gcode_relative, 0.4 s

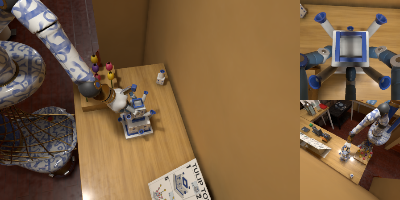R 587 -251 950, 60 3 -80, -35 -89 -29, 46, tips 0 -37 147, 31 21 147, -15 10 141. Base. Camera 484 -701 1794, 19 48 -86, 97 -22 9

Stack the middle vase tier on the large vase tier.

G91 G1 X1.0 Y-0.1 Z-10.0 A-0.4 B0.7 C0.3 S30.5
